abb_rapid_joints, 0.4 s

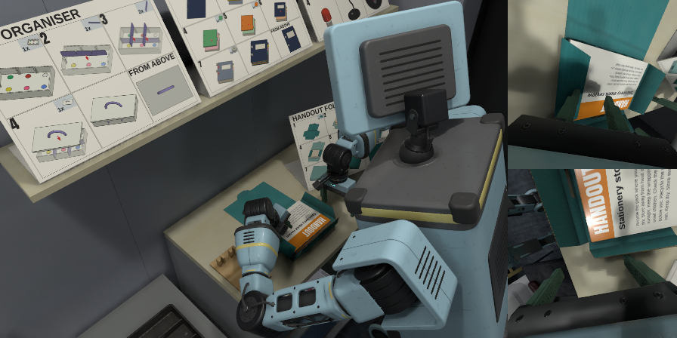R joints 88 55 -91 131 75 -84 -1, 320 -208 61, -11 3 -99, 97 -22 -11, 110. L joints 67 19 -61 96 69 -80 49, 432 -23 46, -11 -49 -87, -19 -84 50, 44. Torso joints 455. Base. Camera -24 754 1063, 45 -63 -63, -84 -54 -6
T_ROB_R: MoveAbsJ [88.5,54.7,-90.8,130.6,74.6,-83.7,-0.9], vmax, fine, tool0;
T_ROB_R: g_MoveTo 109.7;
T_ROB_L: MoveAbsJ [66.7,18.7,-61.1,95.6,68.9,-79.9,48.9], vmax, fine, tool0;
T_ROB_L: g_MoveTo 44.3;
Set_torso [455.0];
Set_base [0.0,0.0,0.0];

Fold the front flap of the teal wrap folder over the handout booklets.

T_ROB_R: MoveAbsJ [88.7,47.9,-90.5,126.7,76.0,-84.6,1.7], vmax, fine, tool0;
T_ROB_L: MoveAbsJ [66.3,18.6,-61.2,95.1,68.9,-79.4,48.4], vmax, fine, tool0;
T_ROB_L: g_MoveTo 44.9;
Set_base [0.1,0.0,0.0];
